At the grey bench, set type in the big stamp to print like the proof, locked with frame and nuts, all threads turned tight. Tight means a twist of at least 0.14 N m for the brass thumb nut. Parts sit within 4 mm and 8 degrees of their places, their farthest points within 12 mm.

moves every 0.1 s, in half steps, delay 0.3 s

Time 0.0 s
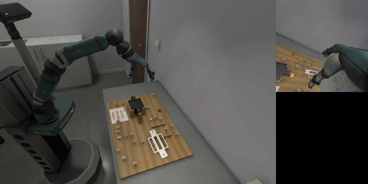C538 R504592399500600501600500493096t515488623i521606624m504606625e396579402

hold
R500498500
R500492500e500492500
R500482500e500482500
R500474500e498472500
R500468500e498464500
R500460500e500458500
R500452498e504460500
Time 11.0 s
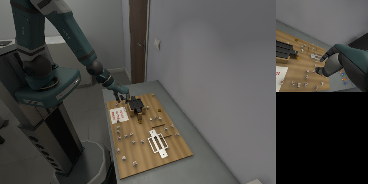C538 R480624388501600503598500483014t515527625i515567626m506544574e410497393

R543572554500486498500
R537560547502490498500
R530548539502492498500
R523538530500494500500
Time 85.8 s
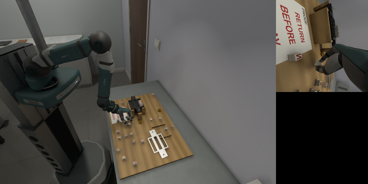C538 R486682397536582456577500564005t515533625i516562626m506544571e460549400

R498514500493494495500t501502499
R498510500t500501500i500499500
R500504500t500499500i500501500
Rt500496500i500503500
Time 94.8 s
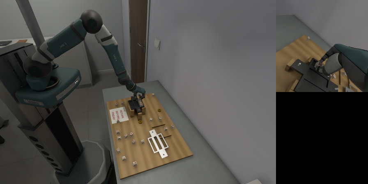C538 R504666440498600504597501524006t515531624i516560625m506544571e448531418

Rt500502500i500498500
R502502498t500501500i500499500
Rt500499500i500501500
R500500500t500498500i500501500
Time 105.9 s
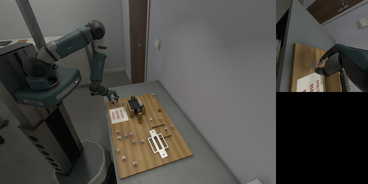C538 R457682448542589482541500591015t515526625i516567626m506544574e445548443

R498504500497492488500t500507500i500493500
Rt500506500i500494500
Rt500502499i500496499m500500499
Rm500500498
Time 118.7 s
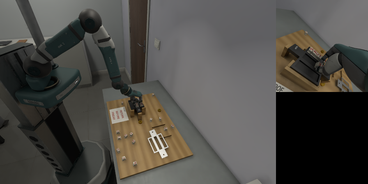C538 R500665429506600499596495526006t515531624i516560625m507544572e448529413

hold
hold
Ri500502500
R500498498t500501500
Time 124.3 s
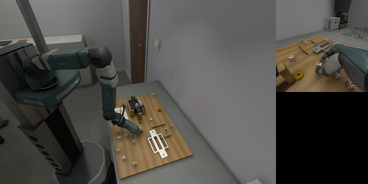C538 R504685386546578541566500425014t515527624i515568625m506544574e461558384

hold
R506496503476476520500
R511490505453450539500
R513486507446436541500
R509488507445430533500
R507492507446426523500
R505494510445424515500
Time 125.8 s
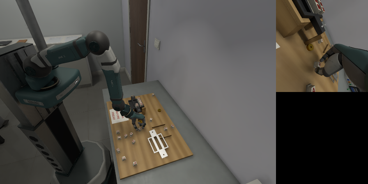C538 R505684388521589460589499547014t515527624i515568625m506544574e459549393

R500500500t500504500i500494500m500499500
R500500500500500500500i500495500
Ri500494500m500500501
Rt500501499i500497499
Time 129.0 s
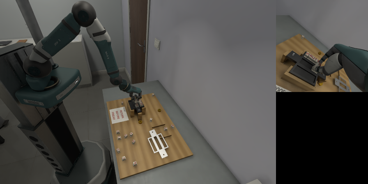C538 R498658432506600503597493523006t515530625i516559626m506544571e444523414

hold
hold
R500500500
hold
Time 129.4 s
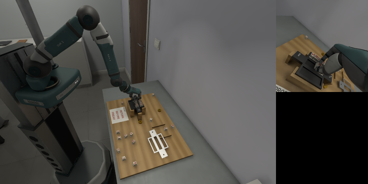C538 R498662433506600504597493524006t515530625i516559626m506544571e446527415

hold
R503504494
R507508489498500500500
R507512491
R504514496
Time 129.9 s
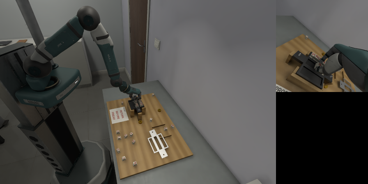C538 R498662434506600504597493524006t515530625i516559626m506544571e446527415

R500510498
hold
hold
hold
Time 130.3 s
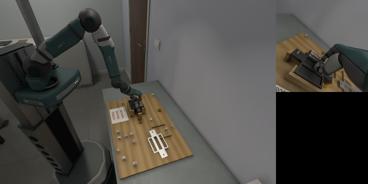C538 R499665432506600503597494524006t515530625i516559626m506544571e448529415

Rt500502499
R498500498t500501500i500499500
R496500498t500499500i500501500
Rt500497500i500503500
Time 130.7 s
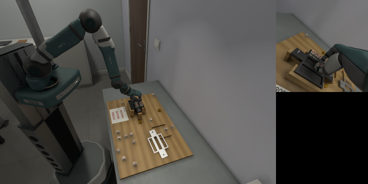C538 R499665432506600503597493523006t515530625i516559626m506544571e448529415

Rt500497500i500503500
hold
Rt500501500i499503500m500500501
R500498500m500500502
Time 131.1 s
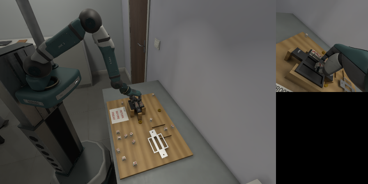C538 R498665432506600503597493523010t515528625i516561626m506544571e448529415

R500486500t501502500
R497474490502504500500t501498500i500504500
R483474449506520501500m500500501
R469486402513536505500
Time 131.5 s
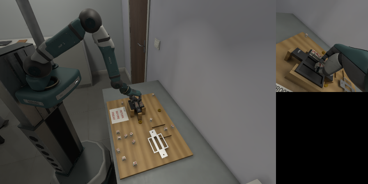C538 R498664432506600503597493524010t515529625i515564626m506544573e447528414

R461506379515544505500t500499500
R460522375514548503500
R460530375514548501500
R458532373514550501500
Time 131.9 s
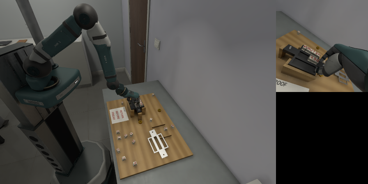C538 R493661416505599509600495501014t515526625i515567626m506544574e446524405

R456534372514552499500
R456534374514554497500
R456532374514554497500
R456532374514554495500
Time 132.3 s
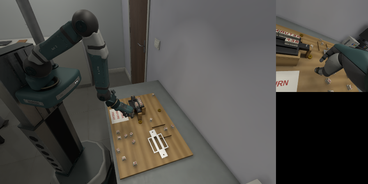C538 R485667394509598517595496469014t515526625i515567626m506544574e449528393

R454532376513554493500
R457532384511552491500
R463526401509544491500
R470522420507534493500
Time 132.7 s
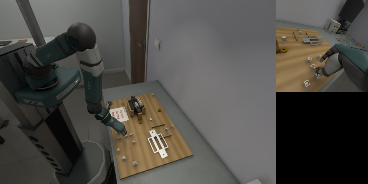C538 R476674366522595522572499431014t515526625i515567626m506544574e450538369

R483520449504520496500
R496518474500508498500
R501512490
hold
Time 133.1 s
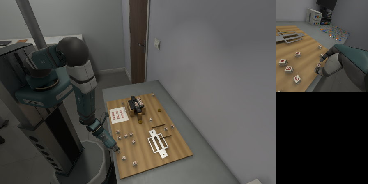C538 R471678351531593521554501416014t515526625i515567626m506544574e447543357

hold
hold
R504506500
R506514501
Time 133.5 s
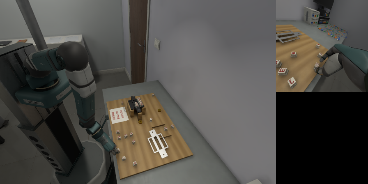C538 R471680349532593520552500415014t515526625i515567626m506544574e446546355

R508516501
R508516501500498500500t500506500i501493500
R506510501
Rt499506500i500493500
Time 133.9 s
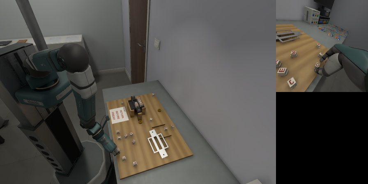C538 R472683349532592520553500415014t515526625i515567626m506544574e447548355

Rt500506499i500495499
Rt500502499
Rm500500499
R500500500498498502500t500502499m500500498
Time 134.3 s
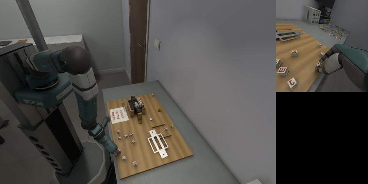C538 R473684349532592520553500415006t515532625i516561626m506544574e448549355

R502500502487480511500
R504500502476462522500m500500498
R504500502470452525500
R504500502468450523500t500502500
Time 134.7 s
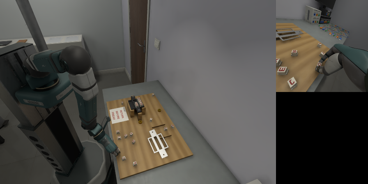C538 R473684349528594519558499419006t515531624i516560626m506544573e448548355

R504500504466450519500t500501500i500499500m500500501
R502500504467454515500t500499500i500501500m500500501
R500498502t500497500i500503500
R500498500498498500500t500503499i500496499m500500502
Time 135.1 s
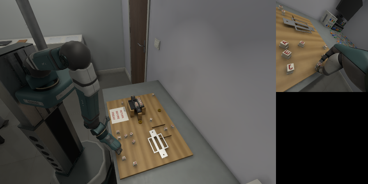C538 R473684349508600502583495445006t515531625i516560626m506544572e448546358

R500498500504506498500m500499500
R503494508502502498500
R512474541500490500500m500500498
R521454578500480500500
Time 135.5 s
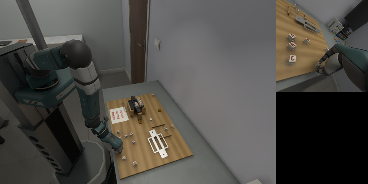C538 R472684349505600496588493453006t515531624i516560626m506544574e448545358

R528452602500472500500
R528458610500470500500
R531462612502470500500
R533464613502470500500
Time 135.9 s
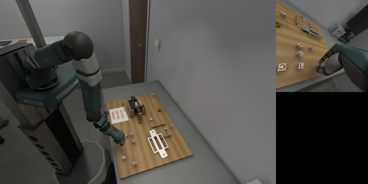C538 R476676362506600496593493465006t515531624i516559626m506544572e450538369

R531466616502468500500
R531466618502468500500
R531468616502470500500
R531466616502472500500
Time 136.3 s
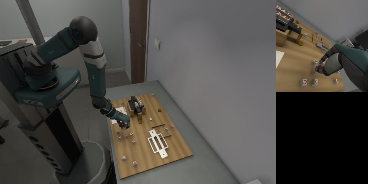C538 R483669385507600498599493487006t515531624i516559626m506544572e450530386

R531466618502472500500
R531466618502472500500
R531470614502476500500
R528476608502478500500
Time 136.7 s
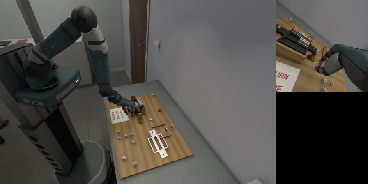C538 R489662409507600500599493508006t515531624i516559626m506544572e446524402

R523490596502480500500
R520502581502484500500
R510518547
R504526518
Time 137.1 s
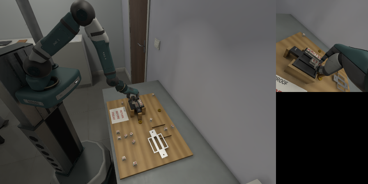C538 R495657431507600502597493525006t515531624i516559626m506544572e442521413

R500524504
R500516500
R498508500
hold
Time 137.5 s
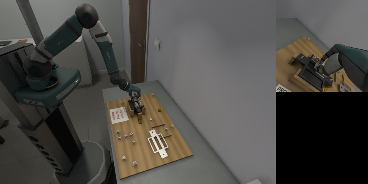C538 R497661437506600503596493528006t515531624i516559626m506544572e445526417

hold
hold
R503504494498498500500
R507510487496498502500
R505514489
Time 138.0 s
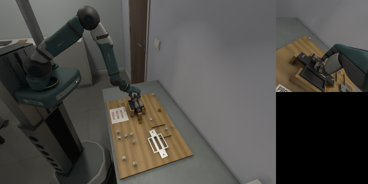C538 R497662437507600503596493528006t515531624i516559626m506544572e445527417

R502514496
R500510500500500500500
hold
hold
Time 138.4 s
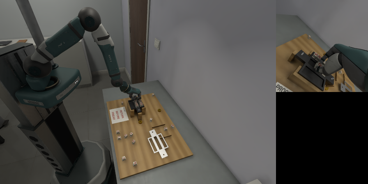C538 R497665435506600501596494529006t515531624i516559626m506544572e447529417

hold
R500500498
hold
R498500498t500501500i500499500
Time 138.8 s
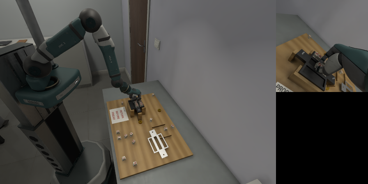C538 R497665435506600501596494529006t515531624i516559626m506544572e447529417

Rt500499500i500501500
Rt500497500i500503500
hold
hold
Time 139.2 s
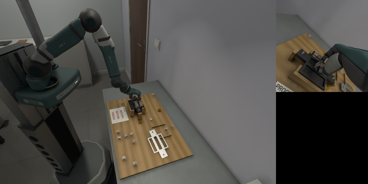C538 R497665435506600501596494529007t515530624i515560626m506544572e447529417

Rt500502500i499503500m500500501
R500496498m500500502
R500484498
R499474490500502500500t500497500i500504500
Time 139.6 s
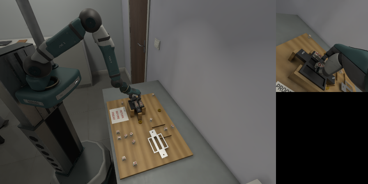C538 R497665435506600501596494529010t515528624i516562626m506544572e447529417

R497474448502514502500m500500501
R495480402504530504500
R494498374506538503500
R494514370506540503500
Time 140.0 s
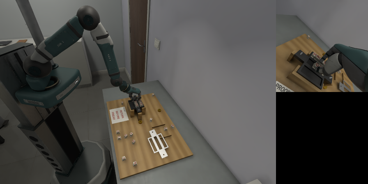C538 R497661431505600501597495525012t515528624i515566626m506544574e445525413

R494532372506540503500
R494540372506540503500
R494544370506540501500
R494544372506540501500
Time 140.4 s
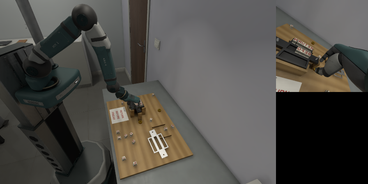C538 R496663405503600505600497497014t515526624i515567626m506544574e447525399

R493544378506538501500
R493542384506536499500
R492534398504530500500
R494528418502524500500
